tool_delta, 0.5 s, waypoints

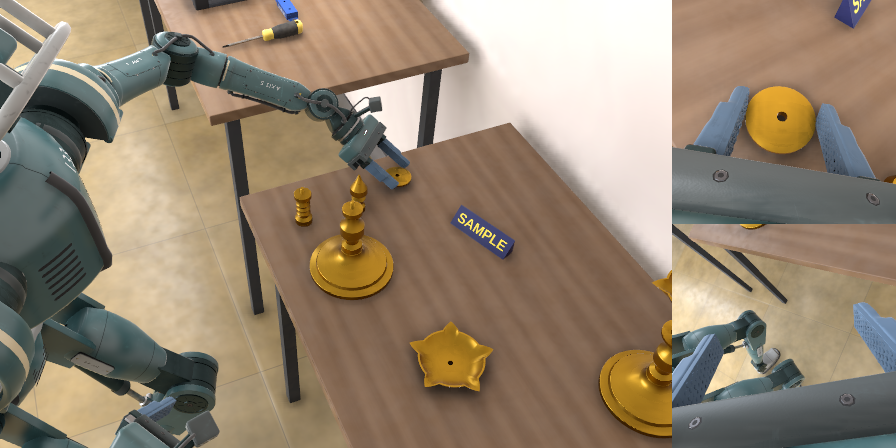R -148 755 382, 26 67 70, 82 23 -52, 110. L 123 1009 1101, 75 58 -32, -40 1 -92, 57. Base. Camera 1032, 0 73 69, 100 0 0

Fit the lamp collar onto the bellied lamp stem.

R500500500 L599551430494500504490 B500500500
